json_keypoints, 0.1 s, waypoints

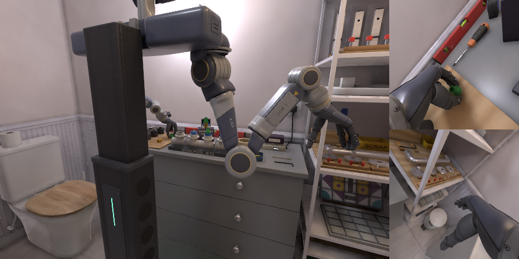R 209 -565 188, 0 1 -100, 50 -87 -1, 96, tips 15 -12 123, 21 106 124, 4 106 125, -13 107 122, -28 104 102. L 542 283 26, 0 0 -100, -97 26 0, 24, tips 15 -25 125, 24 -64 126, 7 -65 125, -10 -40 66, -21 -39 60. Base. Camera -524 -485 388, 85 47 -24, 48 -88 -1
{"right": {"points": [209.0, -565.8, 308.3, 179.8, -514.7, 188.7, 237.9, -615.1, 187.9], "thumb": [15.0, -12.0, 123.1], "index": [21.1, 105.6, 124.2], "middle": [4.0, 106.3, 125.3], "ring": [-12.5, 106.7, 121.6], "little": [-28.1, 104.4, 102.2]}, "left": {"points": [541.4, 283.7, 146.4, 520.1, 289.2, 26.3, 562.9, 277.8, 26.4], "thumb": [14.6, -25.4, 124.8], "index": [23.7, -64.4, 126.1], "middle": [6.7, -64.8, 125.3], "ring": [-9.8, -40.4, 65.9], "little": [-21.5, -38.8, 59.6]}, "base": [0.0, 0.0, 0.000]}

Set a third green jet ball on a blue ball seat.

{"right": {"points": [209.2, -565.9, 308.2, 180.0, -514.8, 188.6, 238.1, -615.2, 187.8]}, "left": {"points": [541.4, 283.9, 147.1, 527.6, 287.4, 27.1, 555.4, 280.0, 27.1], "thumb": [15.2, -27.5, 124.7], "index": [23.6, -61.8, 125.8], "middle": [6.7, -61.2, 125.2], "ring": [-9.8, -40.4, 65.7], "little": [-20.8, -38.9, 59.0]}, "base": [-0.2, 0.2, 0.000]}
